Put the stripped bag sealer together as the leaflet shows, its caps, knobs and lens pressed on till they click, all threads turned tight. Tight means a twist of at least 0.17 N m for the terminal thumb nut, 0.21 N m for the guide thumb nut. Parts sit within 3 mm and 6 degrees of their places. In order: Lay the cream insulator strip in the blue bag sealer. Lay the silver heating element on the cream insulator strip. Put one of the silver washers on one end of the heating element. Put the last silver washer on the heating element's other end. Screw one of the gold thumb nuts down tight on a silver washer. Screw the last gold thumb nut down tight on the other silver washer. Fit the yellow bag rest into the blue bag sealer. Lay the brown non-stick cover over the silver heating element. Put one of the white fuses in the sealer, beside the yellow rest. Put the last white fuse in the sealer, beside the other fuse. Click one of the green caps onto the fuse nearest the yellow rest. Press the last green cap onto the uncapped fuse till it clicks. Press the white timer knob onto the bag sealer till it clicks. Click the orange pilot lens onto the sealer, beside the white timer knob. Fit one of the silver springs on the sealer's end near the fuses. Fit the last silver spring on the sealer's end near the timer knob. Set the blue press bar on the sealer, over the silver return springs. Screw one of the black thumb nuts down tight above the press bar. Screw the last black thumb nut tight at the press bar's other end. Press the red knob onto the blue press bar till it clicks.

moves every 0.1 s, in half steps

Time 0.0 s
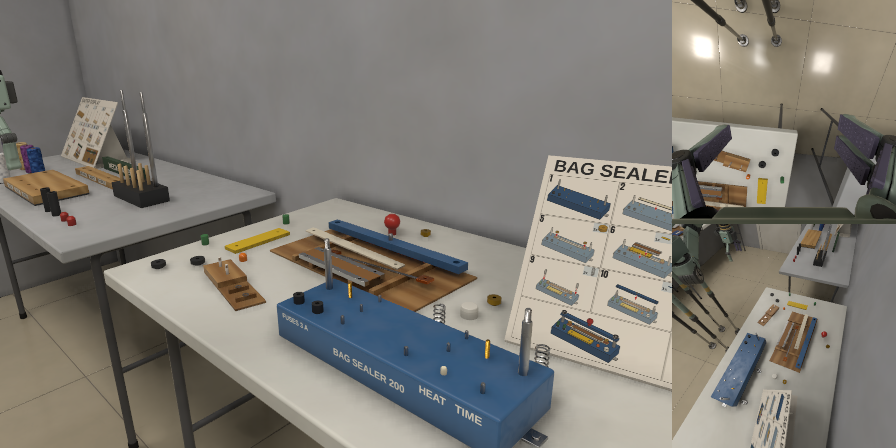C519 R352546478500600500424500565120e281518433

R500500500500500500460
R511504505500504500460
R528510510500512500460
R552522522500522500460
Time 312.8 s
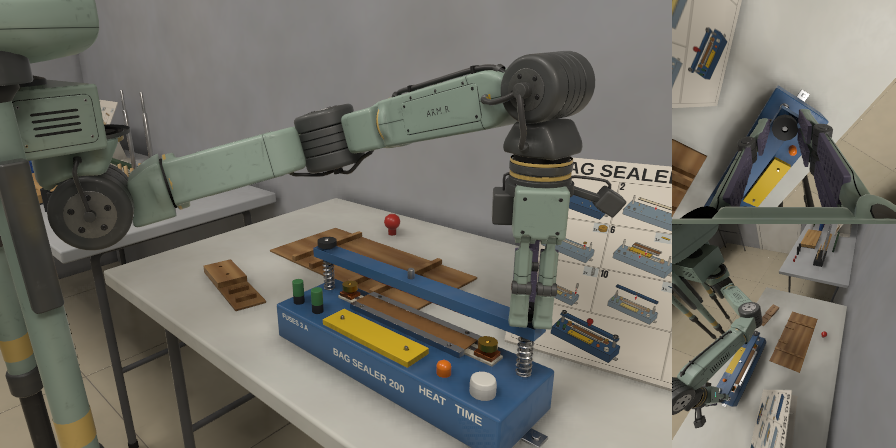C519 R552576390500600500484500401036e495538457

R500500500500388500500
R500500500500390500500e498490500
R500500500500392500500
R500498500500390500500
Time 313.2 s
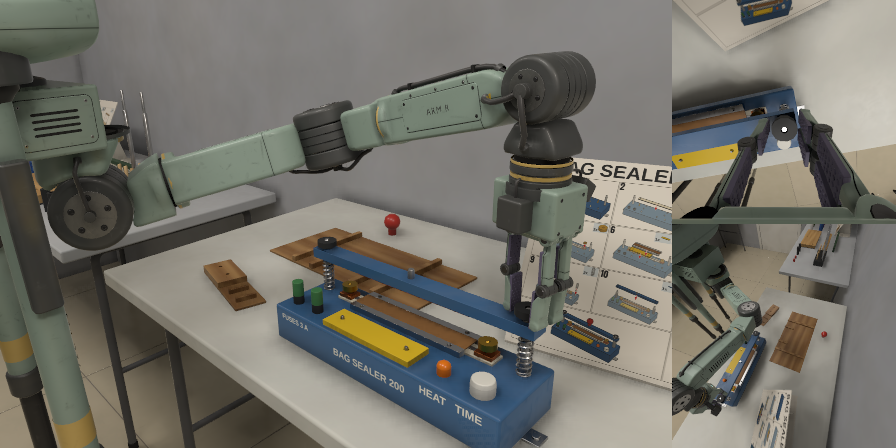C519 R552576390500600500559500419036e494536457

R500500500500390500500e498492502
R500502500500390500500
R500500500500392500500e498488500
R500500500498388500500
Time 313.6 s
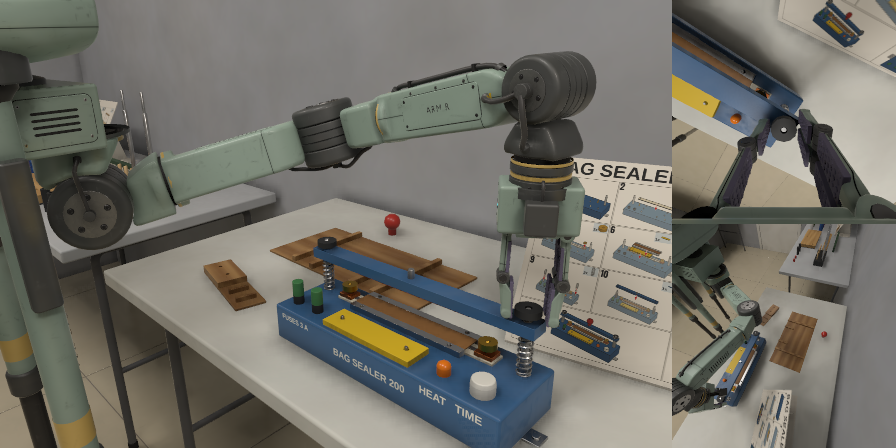C519 R552576390500600501599500483036e494535456

R500498500500388500500
R500500500500390500500e498492500
R500500500500390500500
R500500502500390500500e498490502
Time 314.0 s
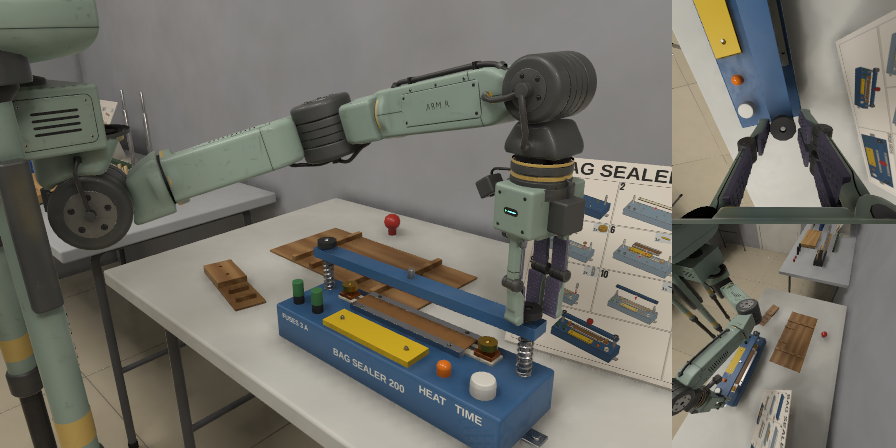C519 R552576390500600501582500558036e494533457

R500500500498388500500
R500500498500388500500e496488501
R500500500500392500500
R500500500500392500500e496486499
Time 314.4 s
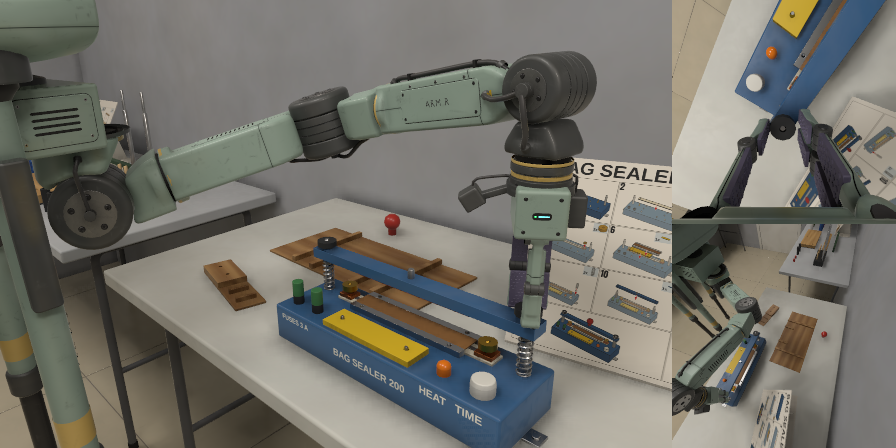C519 R552576390500600500526500597036e493531457

R500500500500390500500
R500500500500390500500e496488501
R498498500498392500500
R500500500500392500500e496486499
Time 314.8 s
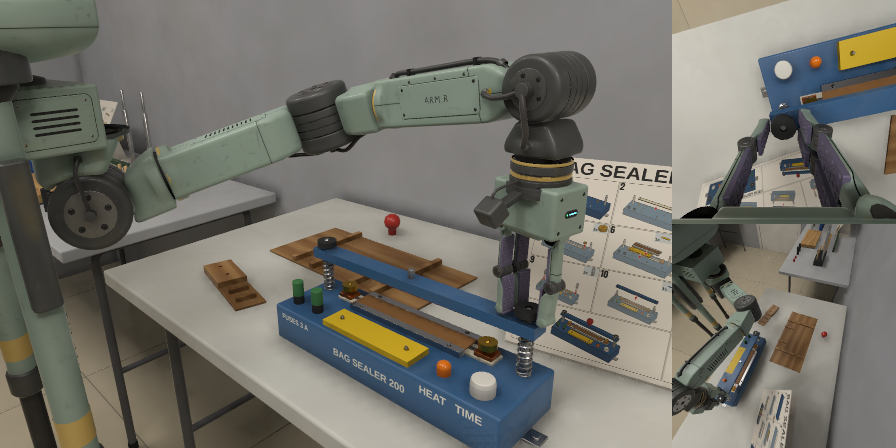C519 R551576390500600500443500582036e493529457

R500500500500388500500
R500500498500390500500e494484499
R500500500500390500500
R500500502500390500500
